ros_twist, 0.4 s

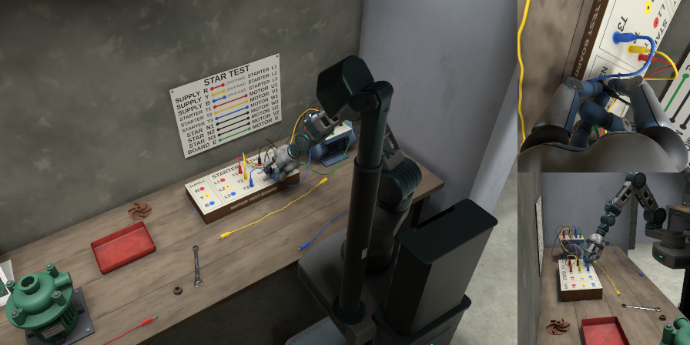R 595 9 851, 51 26 -82, 84 -37 40, 0, tips 0 -16 157, 23 0 160, 0 -24 98, 1 0 147. Base. Camera -532 624 2006, 67 -32 -67, -49 -87 -7

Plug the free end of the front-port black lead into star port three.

twist: {linear: {x: -0.003, y: 0.002, z: -0.002}, angular: {x: 0.01, y: 0.00, z: -0.41}}
gripper: {position: 0.000}
thumb: {thumb_x: 0.000, thumb_y: 0.000, thumb_z: 0.000}
index: {index_x: 0.000, index_y: 0.000, index_z: 0.000}
middle: {middle_x: 0.000, middle_y: 0.000, middle_z: 0.000}
ring: {ring_x: 0.000, ring_y: 0.000, ring_z: 0.000}
cmd_vel: {linear: {x: 0.000, y: 0.000}, angular: {z: 0.000}}
